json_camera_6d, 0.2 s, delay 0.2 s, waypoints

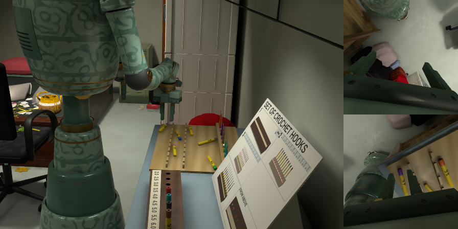R -19 13 1630, -3 95 31, 95 12 -29, 30. L -258 -95 1823, -2 95 31, -62 -26 74, 110. Base. Camera 566, 2 -95 -31
{"right": {"position": [-0.019, 0.013, 1.630], "rotation": [0.313, -0.288, 0.905, 0.949, 0.123, -0.289], "gripper": 0.030}, "left": {"position": [-0.258, -0.095, 1.823], "rotation": [-0.785, 0.174, -0.595, -0.619, -0.258, 0.741], "gripper": 0.110}, "base": [0.000, 0.000, 0.000]}

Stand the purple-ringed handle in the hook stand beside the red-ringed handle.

{"right": {"position": [-0.021, 0.037, 1.637], "rotation": [0.313, -0.293, 0.903, 0.949, 0.125, -0.289], "gripper": 0.018}, "left": {"position": [-0.258, -0.095, 1.822], "rotation": [-0.785, 0.174, -0.595, -0.619, -0.258, 0.741], "gripper": 0.110}, "base": [0.000, 0.000, 0.001]}
